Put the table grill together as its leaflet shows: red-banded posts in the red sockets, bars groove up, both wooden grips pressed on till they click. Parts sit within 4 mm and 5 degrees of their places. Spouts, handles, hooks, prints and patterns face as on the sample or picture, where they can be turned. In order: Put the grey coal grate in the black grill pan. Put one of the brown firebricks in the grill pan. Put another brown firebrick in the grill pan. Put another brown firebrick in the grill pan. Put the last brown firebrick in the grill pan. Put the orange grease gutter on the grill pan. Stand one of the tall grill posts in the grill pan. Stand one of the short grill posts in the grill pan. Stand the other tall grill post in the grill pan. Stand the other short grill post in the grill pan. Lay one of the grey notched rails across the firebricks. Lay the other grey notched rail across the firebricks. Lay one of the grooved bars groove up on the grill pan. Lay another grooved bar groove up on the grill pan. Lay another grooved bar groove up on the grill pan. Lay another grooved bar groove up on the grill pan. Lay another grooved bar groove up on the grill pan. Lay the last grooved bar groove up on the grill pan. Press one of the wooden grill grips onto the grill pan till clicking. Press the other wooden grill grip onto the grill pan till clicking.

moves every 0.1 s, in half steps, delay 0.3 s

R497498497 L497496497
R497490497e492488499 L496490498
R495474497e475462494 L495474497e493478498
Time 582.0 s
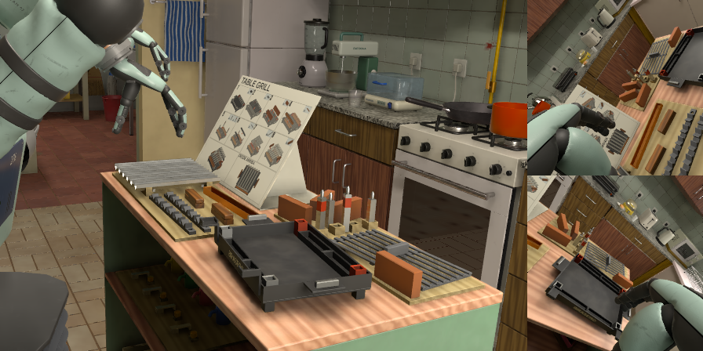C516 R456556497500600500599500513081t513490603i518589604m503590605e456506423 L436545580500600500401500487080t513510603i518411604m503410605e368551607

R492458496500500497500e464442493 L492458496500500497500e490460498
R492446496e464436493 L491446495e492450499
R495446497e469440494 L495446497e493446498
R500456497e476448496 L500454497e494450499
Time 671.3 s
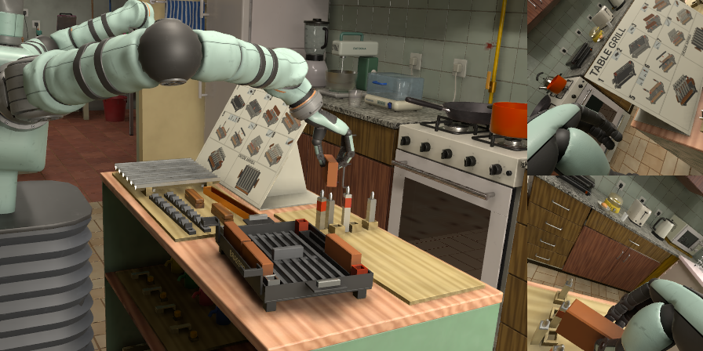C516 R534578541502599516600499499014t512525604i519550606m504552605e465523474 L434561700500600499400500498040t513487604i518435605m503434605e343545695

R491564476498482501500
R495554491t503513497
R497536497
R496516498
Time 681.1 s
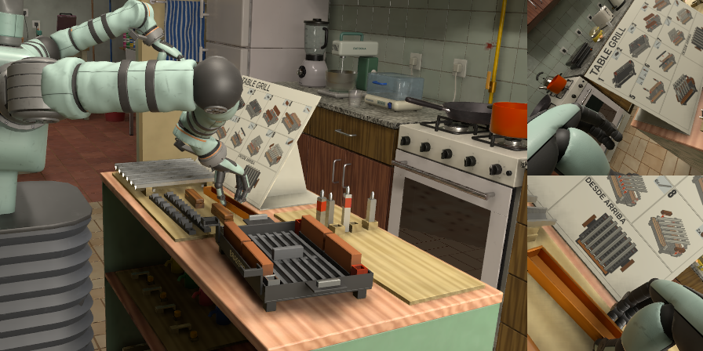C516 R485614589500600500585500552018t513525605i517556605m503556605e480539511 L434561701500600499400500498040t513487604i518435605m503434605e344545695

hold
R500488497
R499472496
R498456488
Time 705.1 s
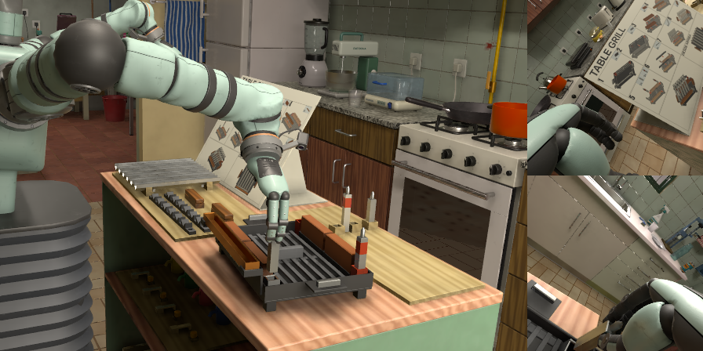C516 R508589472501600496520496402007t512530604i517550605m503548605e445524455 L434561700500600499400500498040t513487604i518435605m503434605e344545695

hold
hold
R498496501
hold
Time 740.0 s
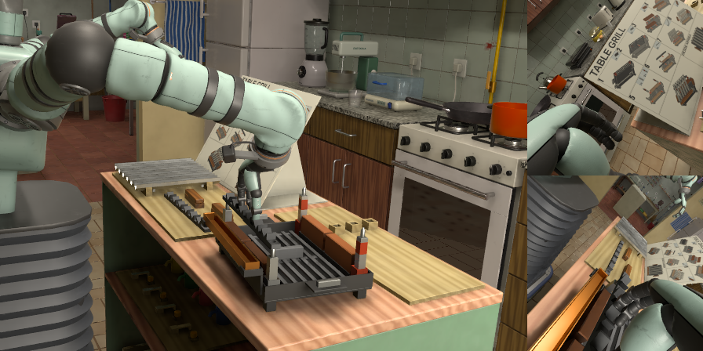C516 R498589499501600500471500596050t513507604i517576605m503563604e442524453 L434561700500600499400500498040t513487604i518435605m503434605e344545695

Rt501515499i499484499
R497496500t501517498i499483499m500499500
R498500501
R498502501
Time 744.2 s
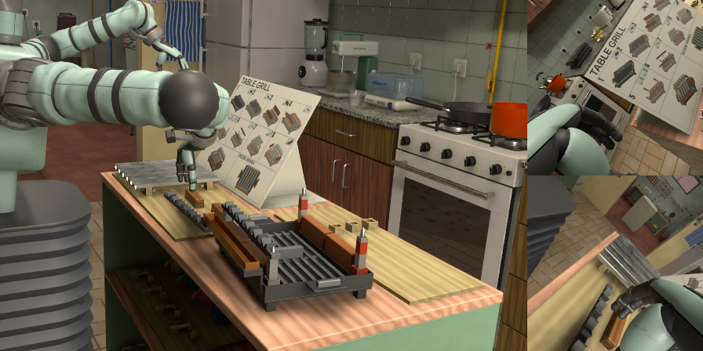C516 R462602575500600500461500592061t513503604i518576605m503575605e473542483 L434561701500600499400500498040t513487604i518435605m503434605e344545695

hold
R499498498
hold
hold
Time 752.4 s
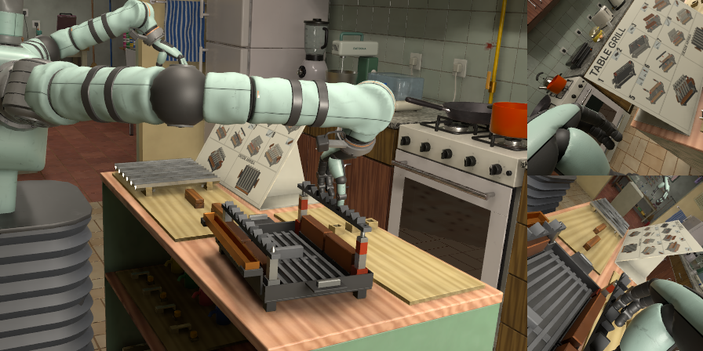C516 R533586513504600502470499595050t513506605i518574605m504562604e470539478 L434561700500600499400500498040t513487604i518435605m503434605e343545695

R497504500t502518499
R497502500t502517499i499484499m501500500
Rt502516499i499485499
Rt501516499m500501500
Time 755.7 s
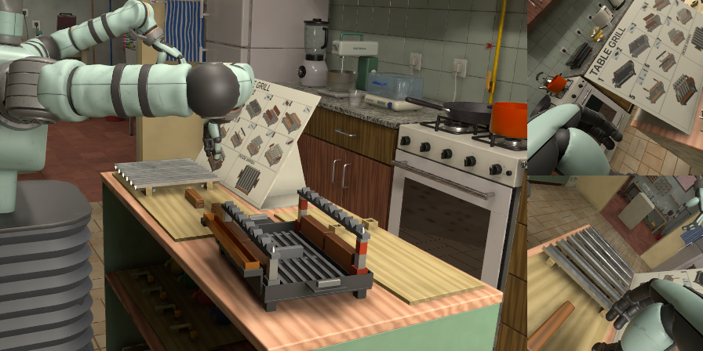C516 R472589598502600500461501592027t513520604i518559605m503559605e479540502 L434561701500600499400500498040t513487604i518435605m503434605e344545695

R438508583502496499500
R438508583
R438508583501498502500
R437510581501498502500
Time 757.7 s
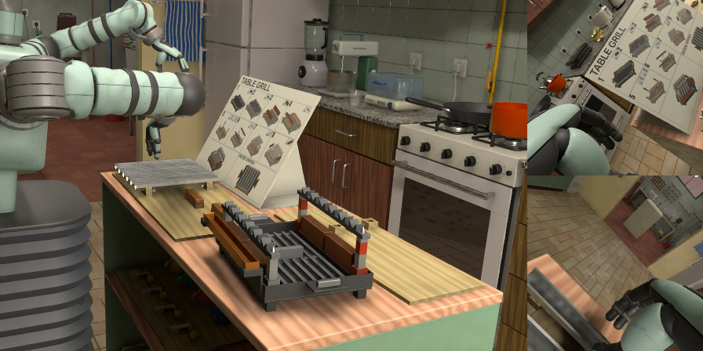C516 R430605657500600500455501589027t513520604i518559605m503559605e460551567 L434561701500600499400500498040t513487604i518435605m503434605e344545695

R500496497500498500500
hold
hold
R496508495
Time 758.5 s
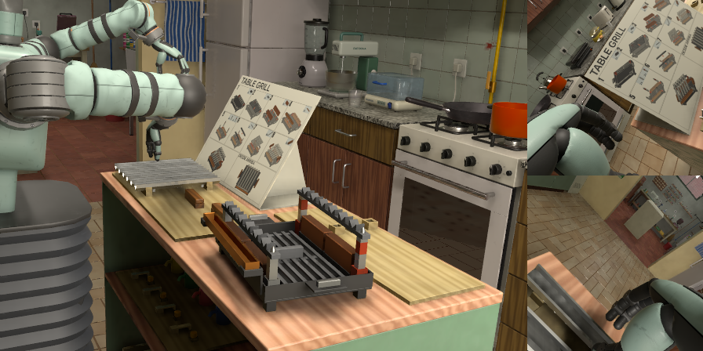C516 R430607657500600499455501589027t513520604i518559605m503559605e460552567 L434561701500600499400500498040t513487604i518435605m503434605e344545695

Rt501507499i500495499m500498500
Rt500504500i500496500m500496500
R499496496t500499500i500496500
Ri500497500m500495500
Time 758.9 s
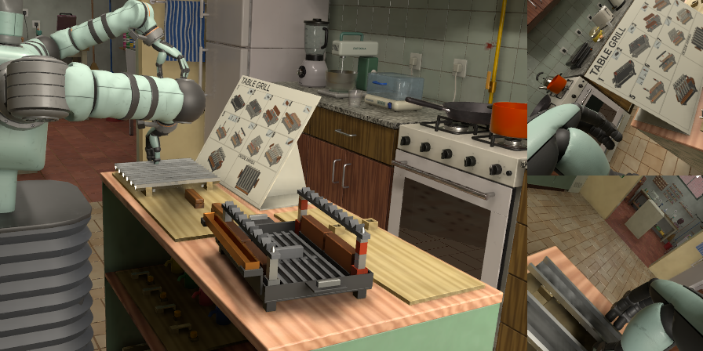C516 R430611657500600499455501589024t513521604i518557605m503558605e460555567 L434561701500600499400500498040t513487604i518435605m503434605e344545695

Ri500501500m500495500
Rm500495500
Rt500504500i500498500m500500499
Rt501509499i500494499m500499499
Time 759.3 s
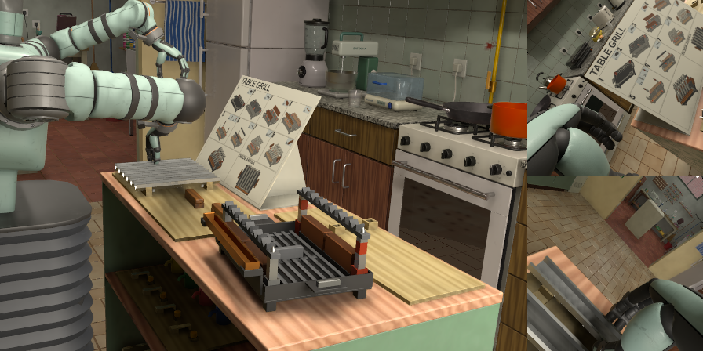C516 R430611656500600499455501589020t513522604i518554605m503554605e460555567 L434561701500600499400500498040t513487604i518435605m503434605e344545695

Rt501513497i500491498m500498498
Rm500496498
Rt501512496i499491497m500494498
hold
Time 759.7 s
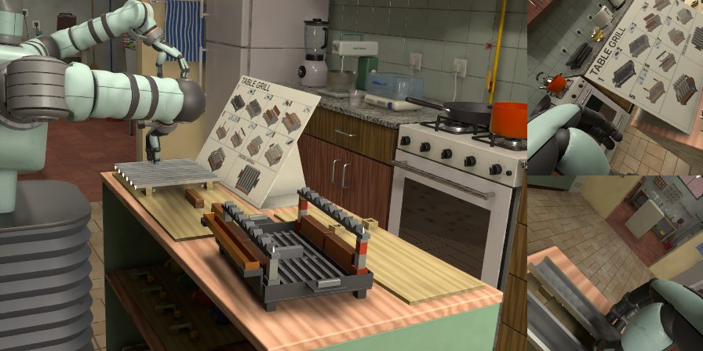C516 R430611656500600499455501589017t513523604i518553605m503554605e460555567 L434561701500600499400500498040t513487604i518435605m503434605e344545695

hold
hold
R499494496
R499478496
R501458494
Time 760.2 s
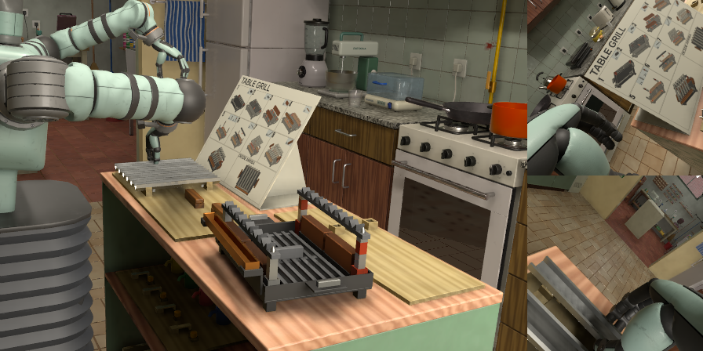C516 R430611656500600499454501589016t513524604i517552605m503553605e460555567 L434561701500600499400500498040t513487604i518435605m503434605e344545695

R504446486
R513442472499500498500e522458480
R529450441e541460452
R545464412502502499500
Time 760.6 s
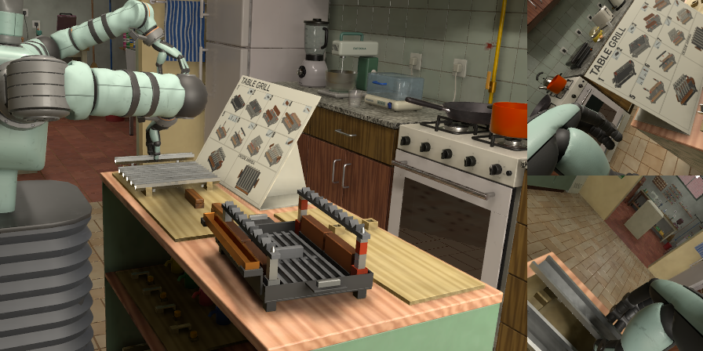C516 R430605656500600500455500589016t513524604i517552605m503552605e461552566 L434561701500600499400500498040t513487604i518435605m503434605e344545695

R556474394
R560480383500502500500
R563480380499502498500
R561482382499502498500t500512497m501496499
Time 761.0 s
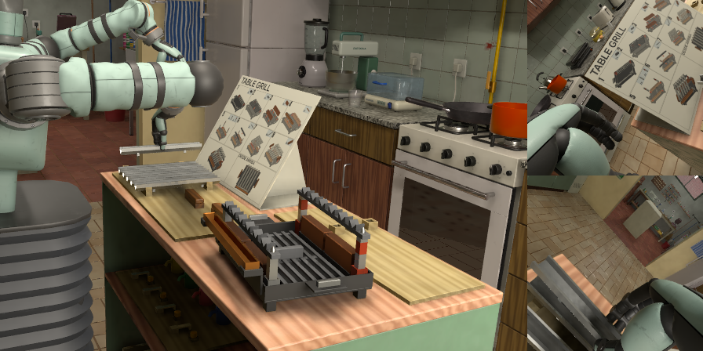C516 R437596642502600500455500590016t513524604i517552605m503552605e470544555 L434561701500600499400500498040t513487604i518435605m503434605e344545695

R561482382499502498500
R562482379499502498500
R562482379e497482374
R563482380499500498500
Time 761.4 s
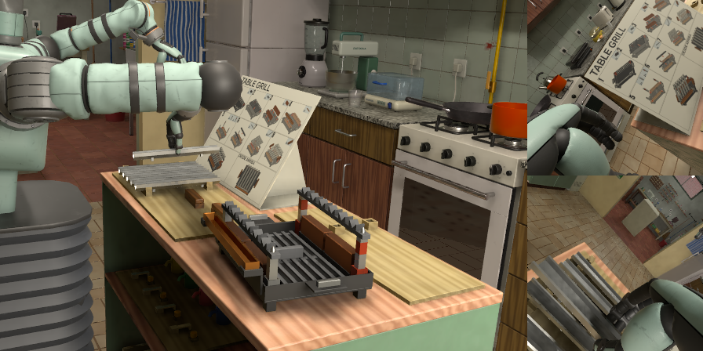C516 R451593617503600501457500590016t513524604i517552605m503553605e480541529 L434561701500600499400500498040t513487604i518435605m503434605e343545695

R561482382499502498500
R561482382499502498500
R563482380499502498500
R563482380500502497500
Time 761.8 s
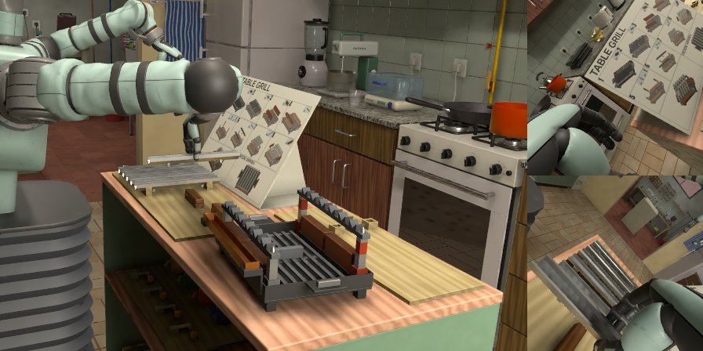C516 R465589591504600502458500591016t513524604i517552605m504553605e479538501 L434561701500600499400500498040t513487604i518435605m503434605e343545695

R563482380
R563482380500502500500
R564480382499502498500
R563482383499502498500
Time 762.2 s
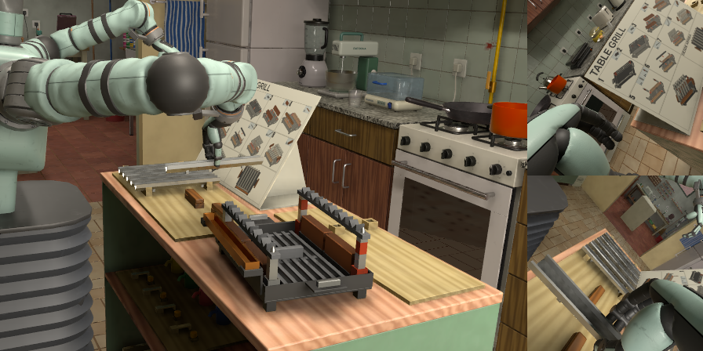C516 R478585565506600502460500591016t512524604i517552605m504553605e469534477 L434561700500600499400500498040t513487604i518435605m503434605e343545695

R561482382500502497500
R563480380500502497500
R563480380
R561482382499502498500
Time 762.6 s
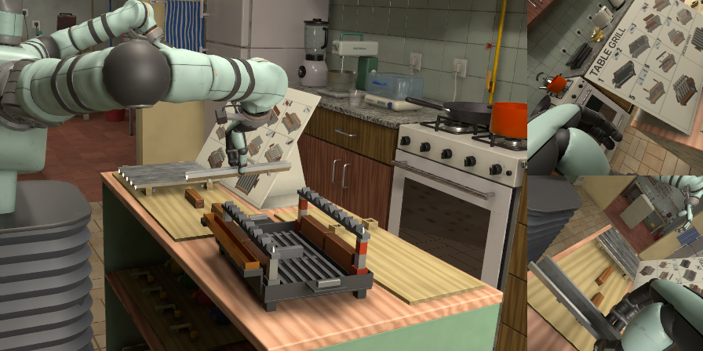C516 R492582540507600503461500592016t512524604i517552605m504553605e457530463 L434561700500600499400500498040t513487604i518435605m503434605e344545695

R563482383500502497500
R564482382500502497500
R561484382
R558488387497502497500e526510520
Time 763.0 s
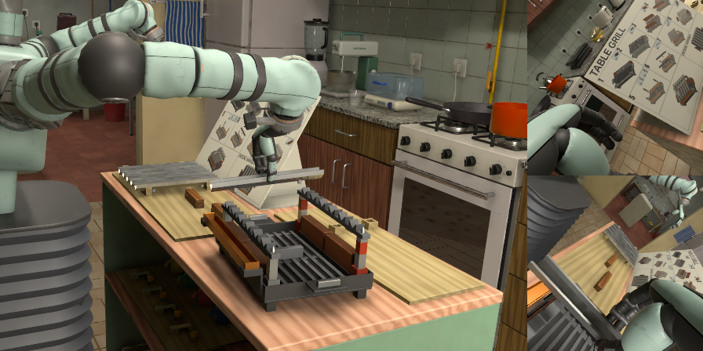C516 R506578515508600504462499592016t512524604i517552605m504553605e451528458 L434561700500600499400500498040t513487604i518435605m503434605e344545695

R545510410497504497500
R531534437
R517542466
R506538485499500498500
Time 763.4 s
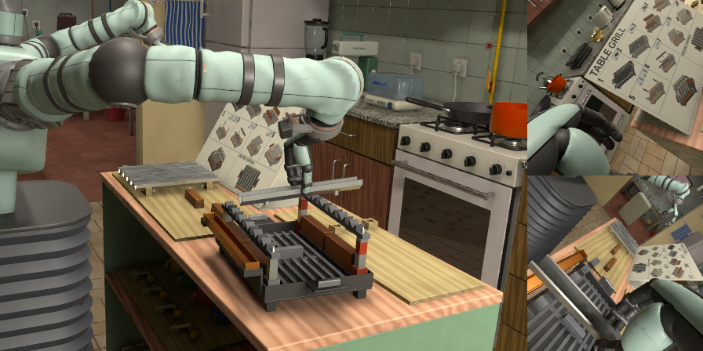C516 R519576490510599505463499593016t512524604i517552605m504553605e454529460 L434561700500600499400500498040t513487604i518435605m503434605e344545695

R499520496
hold
hold
hold
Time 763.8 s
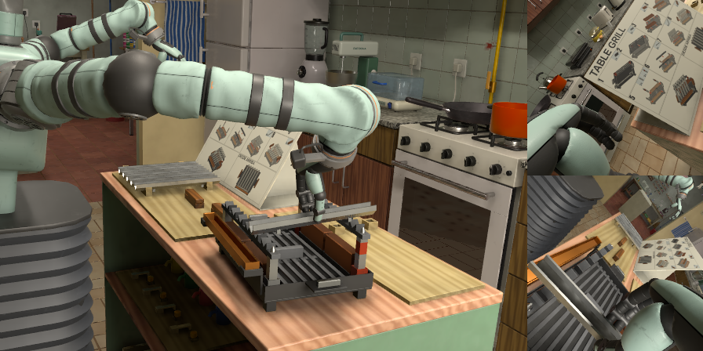C516 R523585484510599504464499593016t512524604i517552605m504553605e458533462 L435561700500600499400500498040t513487604i518435605m503434605e344545695

hold
R497498503
hold
R496496501
hold
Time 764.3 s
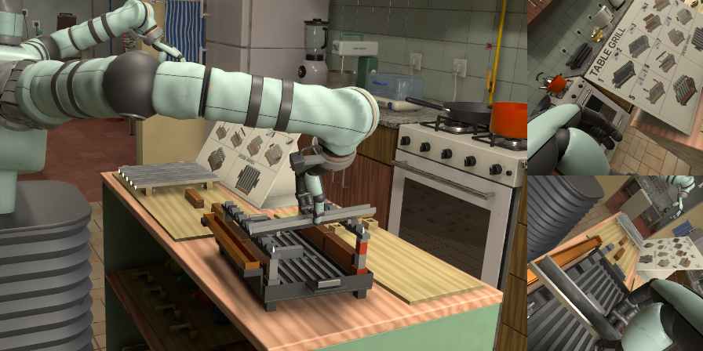C516 R522585484510599504464500593016t512524604i517552605m504553605e457534462 L434561700500600499400500498040t513487604i518435605m503434605e344545695

hold
R498498501503500497500t501511497i500493498m500497499
R500502503506500495500t501509498i500494499
R498508501t501507498i500495499m500498499
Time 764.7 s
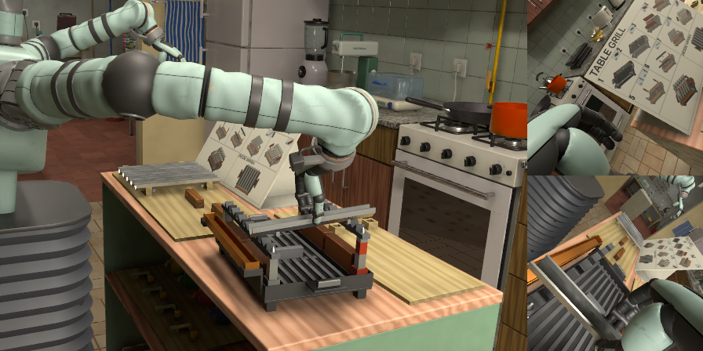C516 R522585484510599504464500593016t512524604i517552605m504553605e457533462 L434561700500600499400500498040t513487604i518435605m503434605e344545695

R497510500t500506499i500495499
R497512500502500499500i500496499
R497510500t500504499i500497499
R497504500t500502500i500499500m500499500
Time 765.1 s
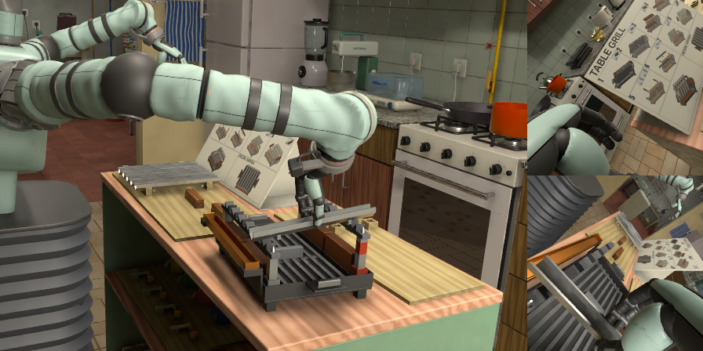C516 R523586485512599507464498593017t513524604i518552606m504553606e457534461 L434561700500600499400500498040t513487604i518435605m503434605e344545695

Rt500500499i500501500m500501500
Rt500499500i500502500m500502500
Rt500498500i500502500m500502500
Rt500497500i500503500m500503500
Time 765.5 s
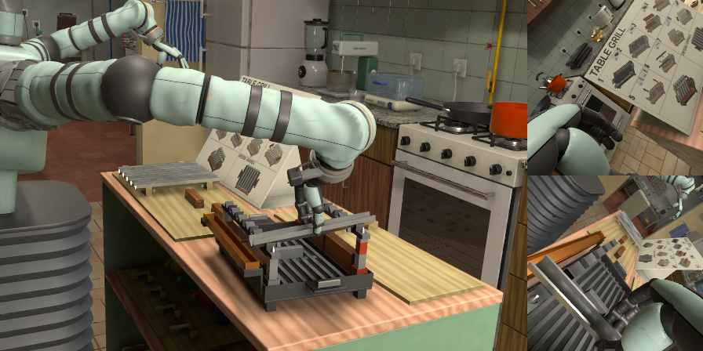C516 R523589484513599508464497593018t512523604i518553606m504553605e457535461 L434561700500600499400500498040t513487604i518435605m503434605e344545695

Rt500497500i500503500m500504500
Rt500499500i500504500m500504500
hold
hold
R498494501
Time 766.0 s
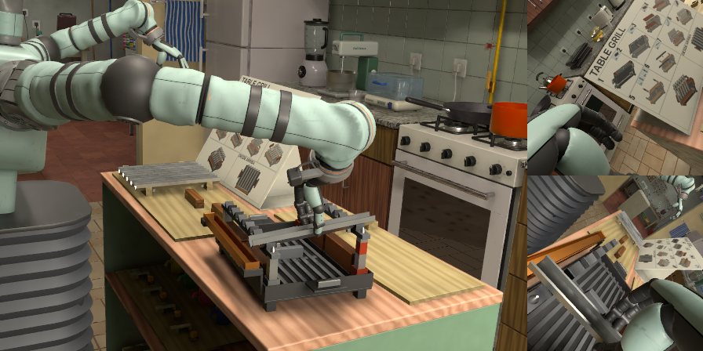C516 R523589484513599507464498593024t512520604i518556606m503557606e457535461 L434561700500600499400500498040t513487604i518435605m503434605e344545695

R498482501
R495466504
R485452520
R473448543498500501500
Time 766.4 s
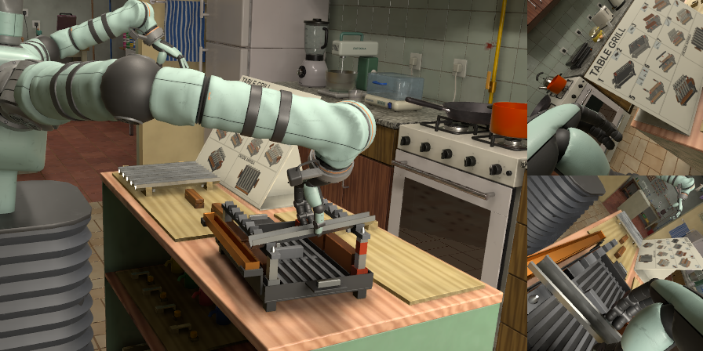C516 R523589485513599507464498593027t512520604i518559606m503559606e457535461 L434561700500600499400500498040t513487604i518435605m503434605e344545695

R461466567
R452492584500498503500
R447506591
R447508594500498503500
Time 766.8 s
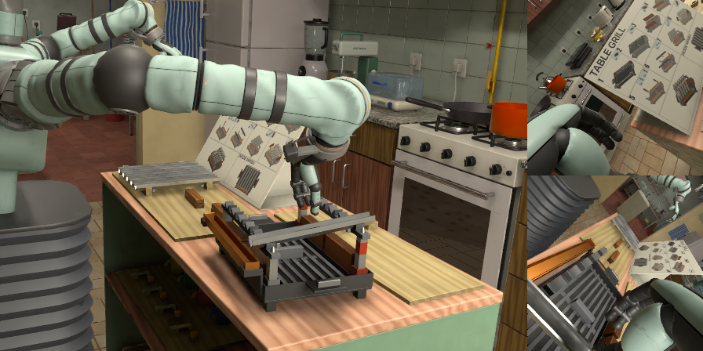C516 R520580489512599507464498593027t512520604i518559606m503559606e454531460 L434561700500600499400500498040t513487604i518435605m503434605e344545695

R447508594
R446510592501498502500
R446510592503498503500
R446508592501498504500
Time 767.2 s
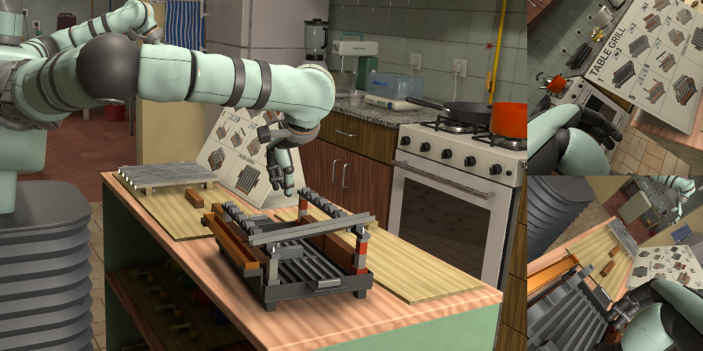C516 R510580509511599505463499593027t512520604i518559606m503559606e450528457 L434561700500600499400500498040t513487604i518435605m503434605e344545695

R449508593500498503500
R449510593500498503500e531508526
R447510594e538508534
R447508594501498502500e540514537
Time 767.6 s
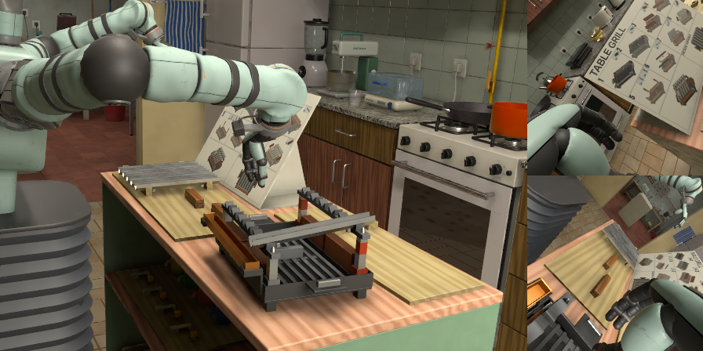C516 R498583529509599505462499592027t512520604i518559606m503559606e452529459 L434561700500600499400500498040t513487604i518435605m503434605e344545695

R447508591501496502500e544520542
R447510591500498503500
R447508591500498503500
R447510591
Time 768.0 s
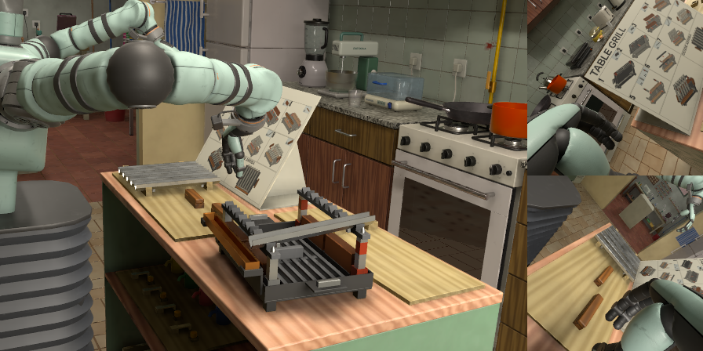C516 R488585549508600504461499592027t512520604i518559606m503559606e460531465 L434561701500600499400500498040t513487604i518435605m503434605e344545695

R449508593501498502500
R447508591500498503500
R447510591500498503500
R447510591
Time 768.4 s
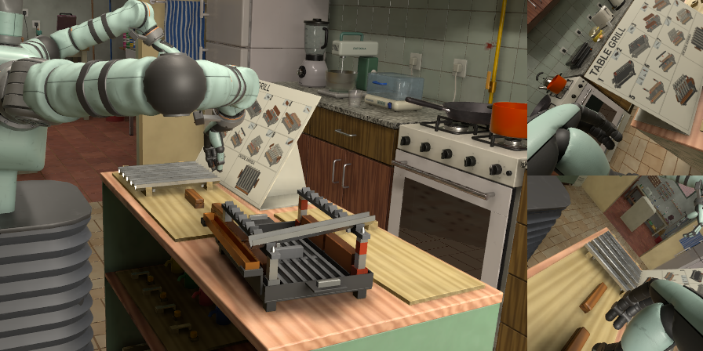C516 R476588570506600503459500591027t512520604i518559606m503559606e470535477 L434561700500600499400500498040t513487604i518435605m503434605e344545695

R449508590501498502500e525510598
R449508590e517506601
R449508590501498502500
R449508590500498503500
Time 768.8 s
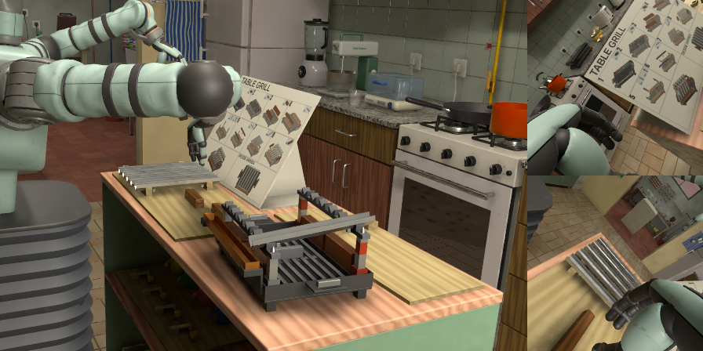C516 R465590590504600503458500591027t512520604i518559606m503559606e478539497 L434561701500600499400500498040t513487604i518435605m503434605e344545695

R449510590
R449510590
R449510590501498502500
R449508590
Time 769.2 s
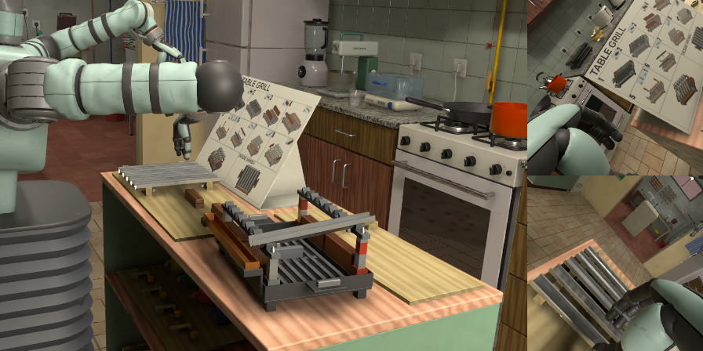C516 R454593611502600502456500590027t512520604i518559606m503559606e481540519 L434561701500600499400500498040t513487604i518435605m503434605e343545695

R452508590501498502500
R454512586501498502500
R459524571
R470536552500500500500
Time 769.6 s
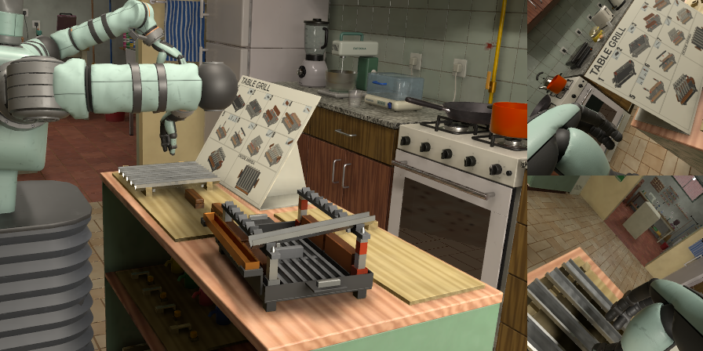C516 R443595631501600501455500589027t512520604i518559606m503559606e476543541 L434561701500600499400500498040t513487604i518435605m503434605e344545695

R484536528
R496530508
R502518499
hold
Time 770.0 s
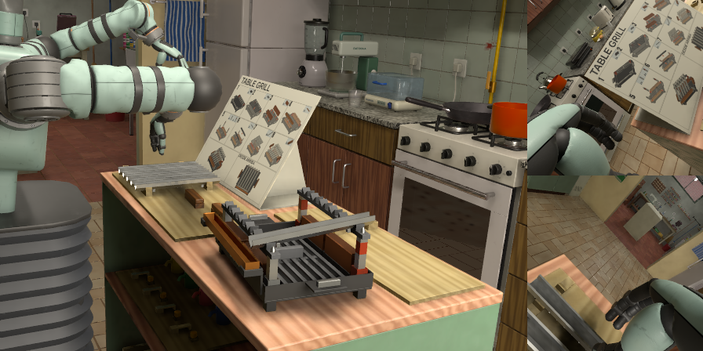C516 R434601647500600500454500589027t512520604i518559606m503559606e468548558 L434561701500600499400500498040t513487604i518435605m503434605e344545695

hold
hold
hold
hold
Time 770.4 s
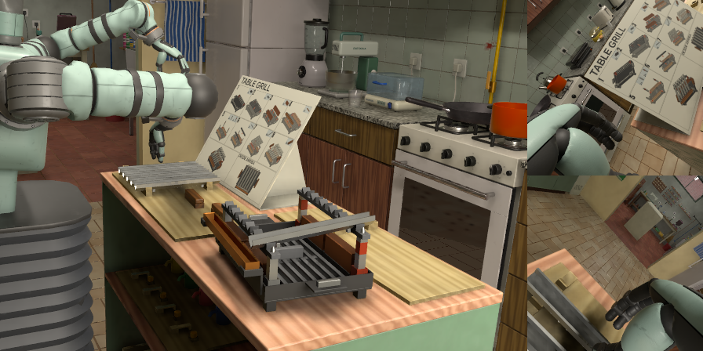C516 R433605649500600500454500589027t512520604i518559606m503559606e467551559 L434561701500600499400500498040t513487604i518435605m503434605e344545695

R501496494
hold
hold
hold
R499508496501500502500
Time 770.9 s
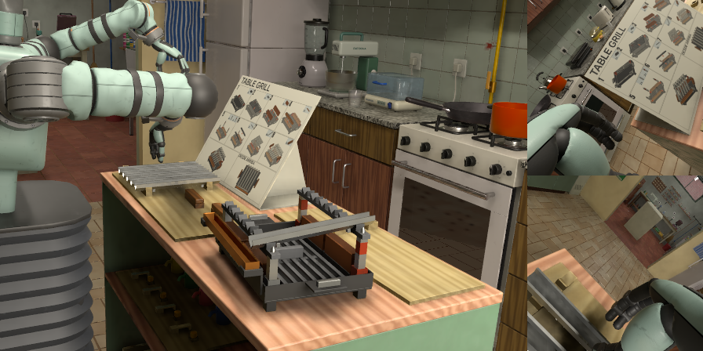C516 R434605649500600500454500589027t512520604i518559606m503559606e467551559 L434561701500600499400500498040t513487604i518435605m503434605e344545695

R499520493e500510500
R501524494
R499520496
R497510497
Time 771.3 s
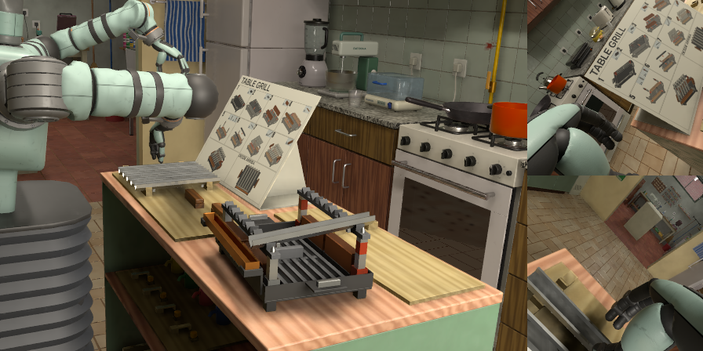C516 R434606648500600501454499589027t512520604i518559606m503559606e467551559 L434561701500600499400500498040t513487604i518435605m503434605e344545695

hold
hold
Rt500503500i500496499m500496499
Rm500498499
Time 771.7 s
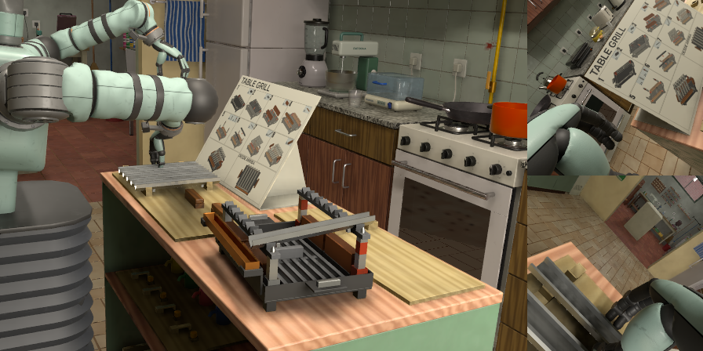C516 R434611648499600501454499589026t512520604i518559606m503559606e467553559 L434561701500600499400500498040t513487604i518435605m503434605e344545695

Rt501508499i500494499m500497499
Rt501512497i500492498m500497499
Rt501509498i500495499
Rt501511497i499494498m500497499
